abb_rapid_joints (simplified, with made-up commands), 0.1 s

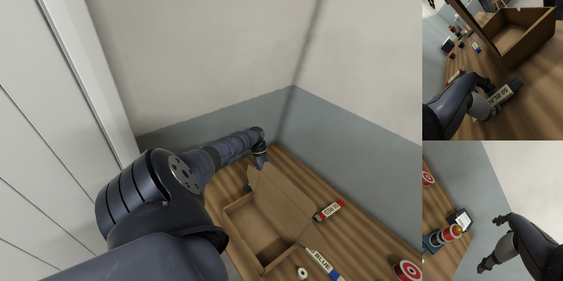R joints 1 44 -1 118 23 -47 -2, 560 -359 252, 52 -26 -81, 83 39 41, 96, tips 15 -12 123, 23 106 124, 6 106 125, -10 40 66, -21 39 59. L joints 33 39 -14 41 74 -89 -114, 490 457 28, 2 5 -100, -2 100 5, 23, tips 15 -26 124, 24 -65 125, 6 -64 125, -9 -40 61, -21 -40 55. Torso joints 819. Base. Head 66 42. Camera 85 77 737, 30 68 -67, 91 -41 0
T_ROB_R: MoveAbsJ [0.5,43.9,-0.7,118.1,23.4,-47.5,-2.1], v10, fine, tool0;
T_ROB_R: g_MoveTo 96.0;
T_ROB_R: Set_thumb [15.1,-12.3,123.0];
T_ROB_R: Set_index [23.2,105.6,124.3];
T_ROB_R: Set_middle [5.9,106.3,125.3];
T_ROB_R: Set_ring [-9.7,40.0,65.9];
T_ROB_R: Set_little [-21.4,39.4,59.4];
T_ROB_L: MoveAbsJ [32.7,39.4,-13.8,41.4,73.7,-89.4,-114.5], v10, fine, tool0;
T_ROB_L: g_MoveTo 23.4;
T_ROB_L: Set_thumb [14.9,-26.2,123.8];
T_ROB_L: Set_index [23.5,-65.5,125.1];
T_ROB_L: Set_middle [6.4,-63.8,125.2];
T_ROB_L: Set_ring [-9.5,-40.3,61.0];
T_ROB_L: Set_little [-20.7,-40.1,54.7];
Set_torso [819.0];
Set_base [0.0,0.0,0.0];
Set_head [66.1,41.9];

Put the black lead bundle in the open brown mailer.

T_ROB_R: MoveAbsJ [0.4,44.0,-0.6,118.1,23.4,-47.4,-2.1], v10, fine, tool0;
T_ROB_R: Set_thumb [14.9,-12.0,123.1];
T_ROB_R: Set_index [22.6,105.7,124.2];
T_ROB_R: Set_middle [5.5,106.3,125.3];
T_ROB_R: Set_ring [-9.7,40.7,65.8];
T_ROB_R: Set_little [-21.3,39.5,59.5];
T_ROB_L: MoveAbsJ [30.8,41.6,-12.3,48.9,75.0,-92.3,-109.5], v300, fine, tool0;
T_ROB_L: g_MoveTo 8.6;
T_ROB_L: Set_thumb [16.2,-42.2,119.3];
T_ROB_L: Set_index [22.7,-58.1,123.2];
T_ROB_L: Set_middle [6.0,-55.6,121.9];
T_ROB_L: Set_ring [-9.5,-40.3,58.8];
T_ROB_L: Set_little [-20.7,-40.0,53.0];
Set_base [-0.1,0.0,0.0];
